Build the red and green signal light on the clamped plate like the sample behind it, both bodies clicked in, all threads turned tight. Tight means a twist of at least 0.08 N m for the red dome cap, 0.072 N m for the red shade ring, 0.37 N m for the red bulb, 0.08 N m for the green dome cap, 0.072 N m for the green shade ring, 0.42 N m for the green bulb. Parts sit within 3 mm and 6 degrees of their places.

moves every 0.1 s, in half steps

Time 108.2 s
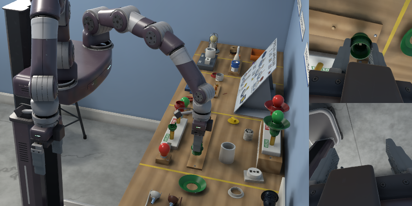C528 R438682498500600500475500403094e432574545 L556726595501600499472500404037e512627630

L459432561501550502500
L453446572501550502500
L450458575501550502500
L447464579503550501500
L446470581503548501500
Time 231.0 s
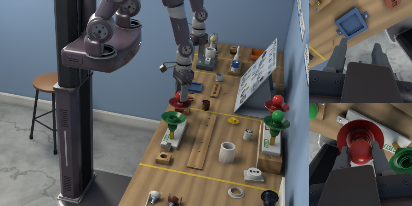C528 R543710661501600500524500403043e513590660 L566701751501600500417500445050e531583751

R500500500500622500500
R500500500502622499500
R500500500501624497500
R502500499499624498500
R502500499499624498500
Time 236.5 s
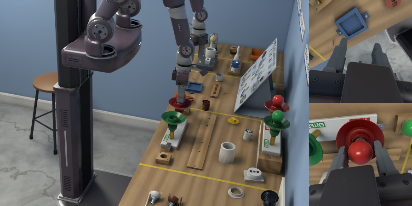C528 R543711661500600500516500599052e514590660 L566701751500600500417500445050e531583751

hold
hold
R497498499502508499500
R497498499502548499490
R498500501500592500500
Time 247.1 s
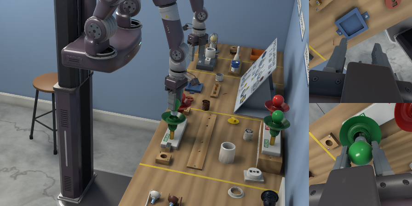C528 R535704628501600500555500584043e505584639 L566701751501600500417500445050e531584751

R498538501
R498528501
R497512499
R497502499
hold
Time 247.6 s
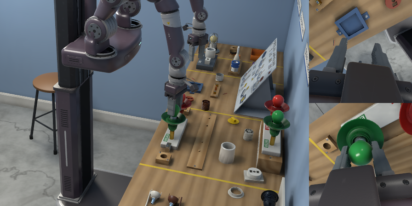C528 R535709628501600500555500584043e508589638 L566701752501600500417500445050e531583751

hold
hold
R496502501500546500500
R496504501500594500500
R496504501500616500500
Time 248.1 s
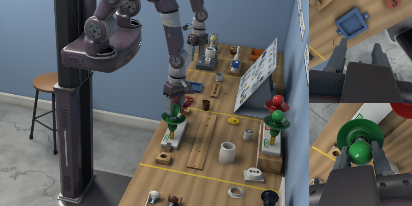C528 R535710628501600500585499553043e508589638 L566701751501600500417500445050e532584751

R496502501500616500500
R498502501500616500500
R498502501500616500500
R498502501500616500500
R498502501502618499500
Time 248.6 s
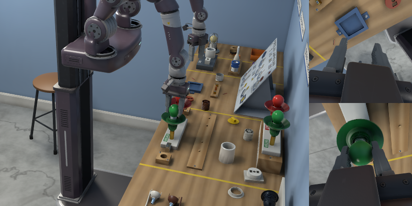C528 R535710628500600499589499454043e508589638 L566701751501600500417500445050e532584751

R498502501502618499500
R498502501500616500500
R496502501500616500500
R496502501500616500500
R496502501500616500500
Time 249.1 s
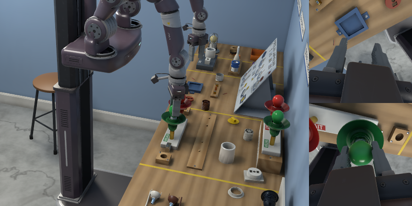C528 R535710628500600499504499400043e508589638 L566701751500600500417500445050e532584751

R496502501502618499500
R496502501502618499500
R496502501502618499500
R498502501502616499500
R498502501502616499500
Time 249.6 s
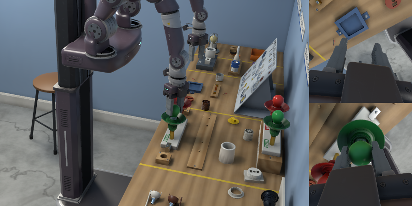C528 R535710628500600500415500447043e508589638 L566701751501600500417500445050e531584751

R498502501502616499500
R498500501500618500500
R498500501499618498500
R496500500499616498500
R496500500499614498500
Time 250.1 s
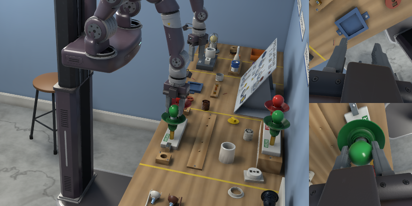C528 R535710628500600500412501548043e508589638 L566701751500600500417500445050e531584751

R496500500500616500500
R496498500500616500500
R496496500500616500500
R496496501499614498500
R496496501499608498500
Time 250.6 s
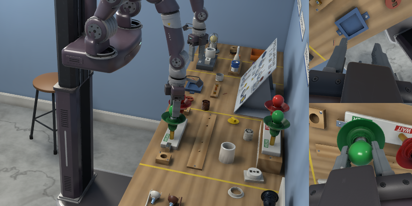C528 R535710628501600499497501600043e508589638 L566701751500600500417500445050e531583751

R496496501502570499500
hold
hold
hold
R496496501500500500512
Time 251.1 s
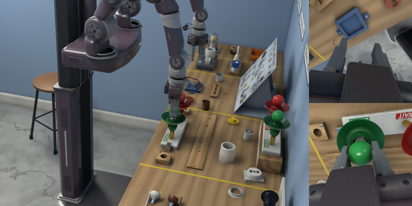C528 R535710628501600500518500598043e508589638 L566701751500600500417500445050e531583751

hold
hold
hold
R499500498500472500500
R499500498500426500500
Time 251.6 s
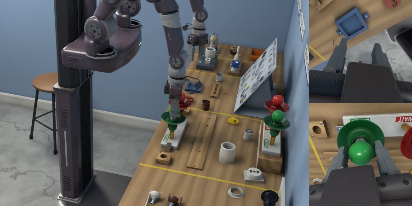C528 R535710628500600500504500600055e508589638 L566701751500600500417500445050e531584751

R498498501500390500500
R498498501500378500500
R498498501500378500500
R498498501500378500500
R498498501503376501500
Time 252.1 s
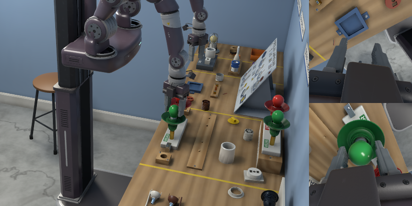C528 R535710628501600499413501549055e508589638 L566701751501600500417500445050e531584751

R498500501501376502500
R497500499500376500500
R498498501500376500500
R498498501500378500500
R498498501500378500500
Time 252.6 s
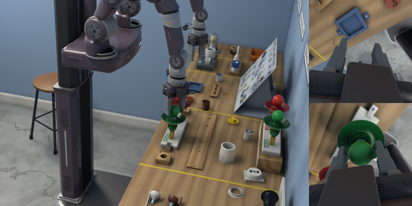C528 R535710628501600500418500443055e508589638 L566701751501600500417500445050e531584751

R497500499501378502500
R497500499501376502500
R498498501500376500500
R498498501502378499500
R498498501500378500500
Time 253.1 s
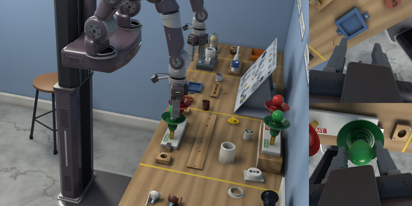C528 R535710628500600500516500401055e508589638 L566701751501600500417500445050e531584751

R498498501500378500500
R498498501500376500500
R498498501500376500500
R497498499500378500500
R497498499500378500500
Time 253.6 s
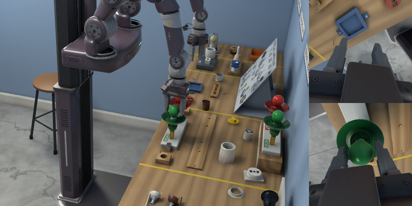C528 R534710628500600500596500471055e508589638 L566701751500600500417500445050e531584751

R498500501500378500500
R498500501500376500500
R498498501500376500500
R498498501500378500500
R498498501500404500500e494504502 Le502500499
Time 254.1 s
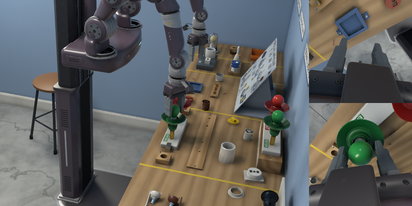C528 R535710628500600499575500566055e509589638 L566701751500600500417500445050e531584751

R497498499502452499500
hold
R498498501500500500500
hold
hold
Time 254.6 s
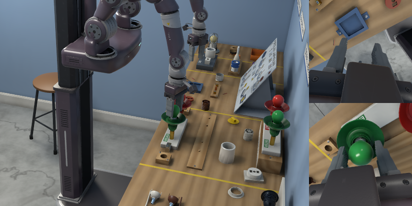C528 R535710628500600500560500580055e508589638 L566701751501600500417500445050e532583751

hold
R497498499500500500486
hold
hold
R498500501
R498500501499526498500
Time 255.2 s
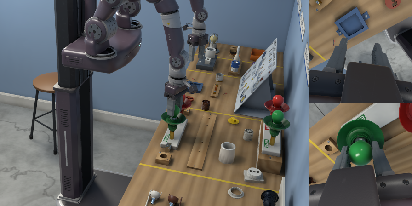C528 R535710628500600500560500580043e508589638 L566701751500600500417500445050e532583751

R498500501499574498497
R498500501500610500500
R498500501502622499500
R498500501502624499500
R498500501499622498500
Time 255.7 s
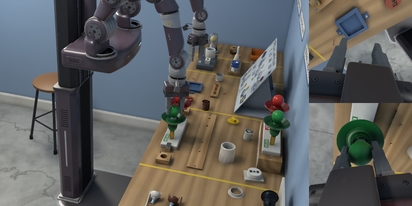C528 R535710628500600500599500514043e508590638 L566701751500600500417500445050e532583751

R498500501499624498500
R498500501500624500500
R497500499500622500500
R497500499500622500500
R498500501500624500500
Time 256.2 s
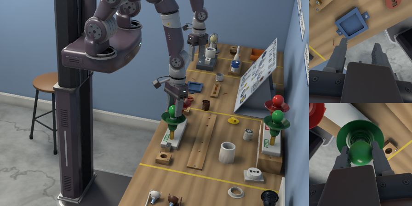C528 R535710628500600500546500411043e508590638 L566701751500600500417500445050e532583751

R498500501500624500500
R498500501500622500500
R498500501499624498500
R498500501501624497500
R498500501502624499500
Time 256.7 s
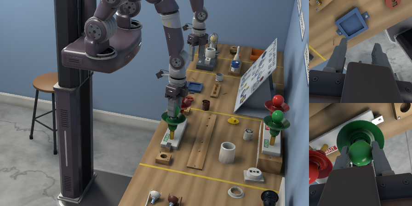C528 R535711628500600499440500420043e508590638 L566701751501600500417500445050e532583751

R498500501502624499500
R498500501500622500500
R498500501499624498500
R498500501499624498500
R498500501501622497500
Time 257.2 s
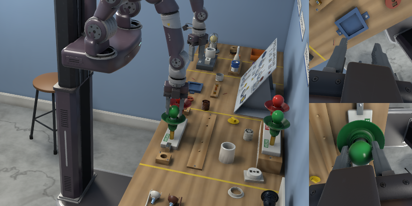C528 R534711628500600499400500508043e508590638 L566701751501600500417500445050e532583751

R498500501501622497500
R500500500499624498500
R500500500500624500500
R498500501500622500500
R498500501500622500500
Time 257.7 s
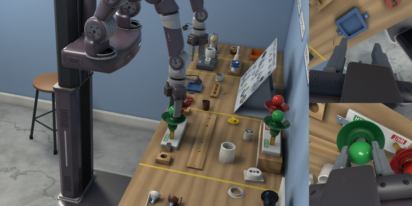C528 R535711628500600500475500597043e508590638 L566701751501600500417500445050e532583751

R498500501500596500500
R498500501500550500500
hold
hold
hold
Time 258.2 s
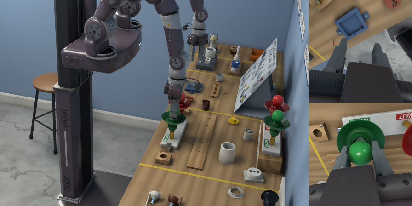C528 R535711628500600500518500598043e508590638 L566701751501600500417500445050e532583751

R498500501500500500512
hold
hold
hold
R498498501500474500500
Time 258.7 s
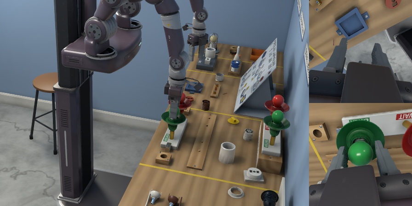C528 R535711628500600500517500599055e508590638 L566701751500600500417500445050e532583751

R498498501500430500500
R498498501500398500500
R497498499502386499500
R497498499502384499500
R498500501500384500500
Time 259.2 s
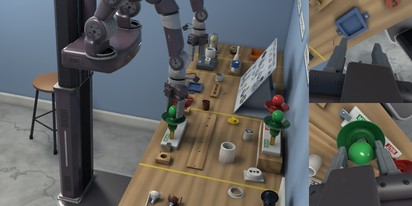C528 R535711628500600500430500572055e508590638 L566701751500600500417500445050e532583751

R498500501500384500500
R498498501500386500500
R498498501502386499500
R498498501500384500500
R496498500500384500500
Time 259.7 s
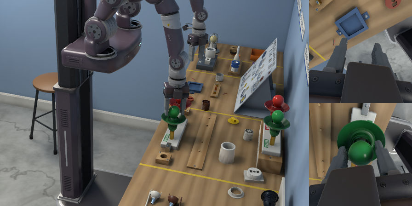C528 R535711628501600500403501475055e508590638 L566701751500600500417500445050e532583751

R496498501500384500500
R498498501500384500500
R498500501500384500500
R498500501501384502500
R498498501501386502500
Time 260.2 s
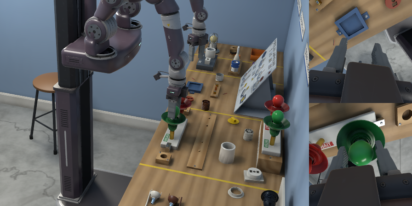C528 R535711628500600500474500403055e508590638 L566701751501600500417500445050e532583751

R498498501500386500500
R497498499500384500500
R497498499500384500500
R498498501500384500500
R498500501500384500500
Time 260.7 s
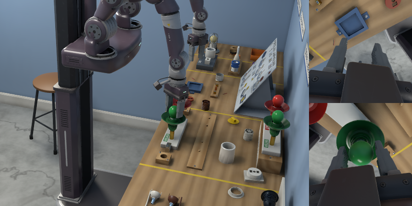C528 R535711628500600500571500430055e508590638 L566701751501600500417500445050e532583751

R498500501500386500500
R497498499500386500500
R497498499500384500500
R500498500502384499500
R500498500502384499500
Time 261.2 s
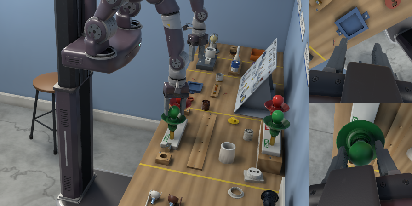C528 R534711628500600500599500516055e509590638 L566701751501600500417500445050e532583751

R498498501500384500500
R498498501500386500500
R498498501500410500500
R497498499499454498500
hold
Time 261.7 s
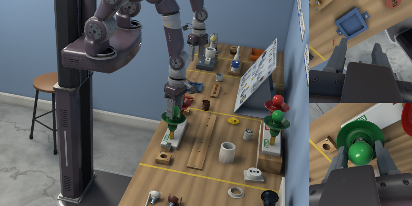C528 R534711628501600499554500584055e509590638 L566701751500600500417500445050e532583751

hold
hold
R500500500500500500481
hold
R498498501
hold
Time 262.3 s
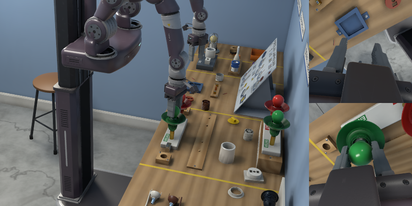C528 R535711628500600499554500584043e509590638 L566701751501600500417500445050e532583751

R498498501500526500500
R498500501500572500490
R498500501500606500500
R498500501501618497500
R498500501501618497500
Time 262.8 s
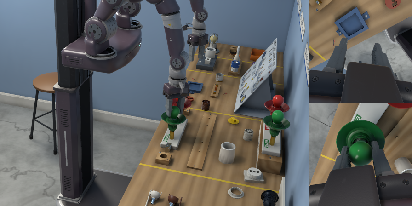C528 R534711628500600499594501534042e509590638 L566701751500600500417500445050e532583751

R498500501501618497500
R498500501501620497500
R498500501501620497500
R500500500500618500500
R500500500500618500500
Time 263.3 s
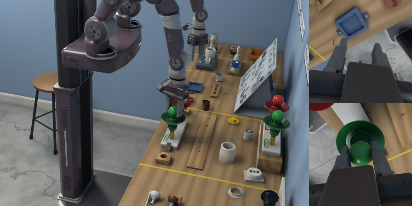C528 R534711628500600500574500433042e509590638 L566701751501600500417500445050e532583751

R498500501499618498500
R498500501499618498500
R498500501500618500500
R500500500500618500500
R498502501499620498500
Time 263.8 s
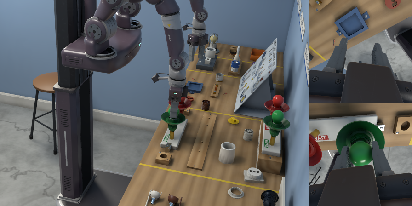C528 R534712628500600500476500403042e509591638 L566701751501600500417500445050e532583751

R498504501499620498500
R498506501499618498500
R498510501500618500500
R498512501500618500500
R498516501500618500500
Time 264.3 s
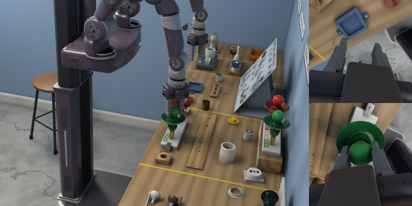C528 R534712628500600500403500476042e509591637 L566701752501600500417500445050e532584751

R498518501499618498500
R498518501499620498500
R499518503500620500500
R499518503500618500500
R498518501500610500500
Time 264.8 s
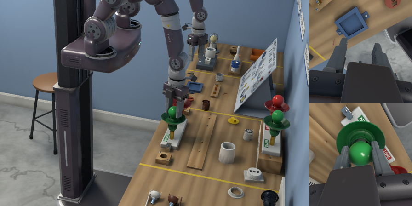C528 R534712628500600500433500574042e509591638 L566701752501600500417500445050e532584751

R498518501500596500500
R500518500500570500500
R500516500500536500500
hold
R500516500
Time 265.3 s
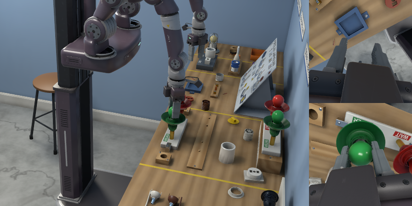C528 R534712628500600500477500597042e509591637 L566701752501600500417500445050e532584751

hold
R500516500500512500500
R500516500500530500500
R500516500500534500500
R502516499500522500500
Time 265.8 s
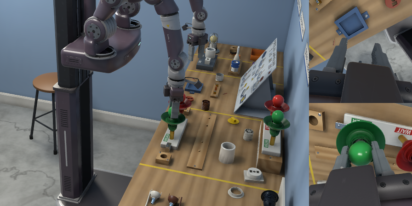C528 R534712628501600500488500599042e509591638 L566701752501600500417500445050e532584751

hold
hold
R502508499
R502500499500506500522
hold
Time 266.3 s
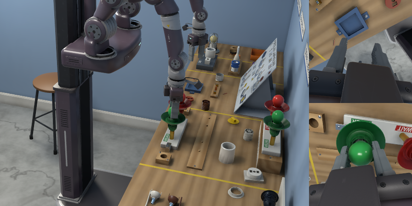C528 R534712628500600500493500600045e509591638 L566701751501600500417500445050e532584751

R502498499
hold
hold
hold
hold
hold
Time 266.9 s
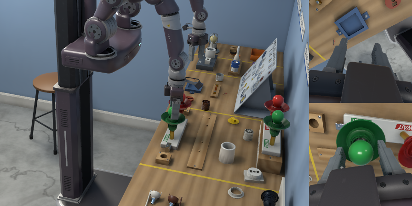C528 R534712628500600500495500600064e508591638 L566701751501600500417500445050e532583751

R500460500
R499418496
R494398483500504500500
R486402469500510500500
R482410447501518502500
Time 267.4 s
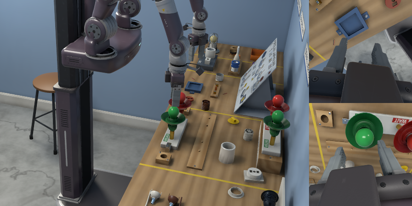C528 R534696626501600500497500600064e498578640 L566701751500600500417500445050e532583751

R482424436501520502500
R487454456501514502500
R493482481
hold
hold
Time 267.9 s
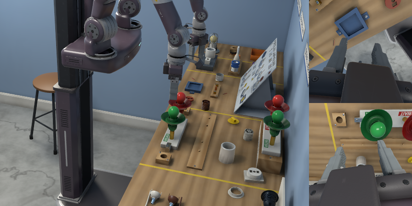C528 R531683616500600500508500600064e492573638 L566701751500600500417500445050e532583751

hold
hold
hold
hold
hold
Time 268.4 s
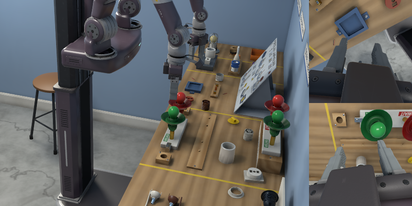C528 R531683616500600500508500600064e492573638 L566701751501600500417500445050e532583751

hold
hold
hold
hold
hold
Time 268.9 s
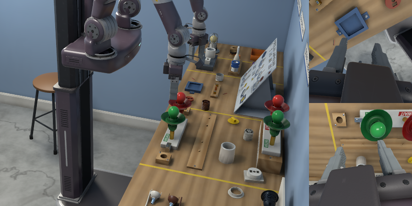C528 R531683616500600500508500600064e492573638 L566701751501600500417500445050e532583751

done
